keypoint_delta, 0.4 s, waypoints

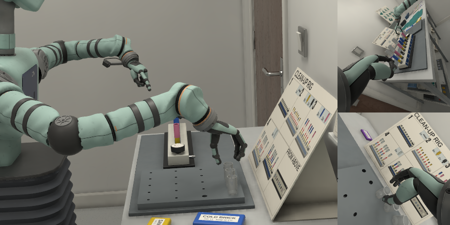R 116 488 1347, 6 100 2, 95 -7 30, 37, tips 13 14 105, 20 63 106, 5 63 105. L -120 431 1946, 17 97 -20, -62 26 74, 0, tips 28 -65 80, 24 -92 102, 5 -34 53. Base. Camera 576, -2 26 97, 100 7 0

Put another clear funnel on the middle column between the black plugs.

R500520501515499503485501493t499508500i500490500m500492500 L500500500500500501500500501t500499500i500500500m500499500
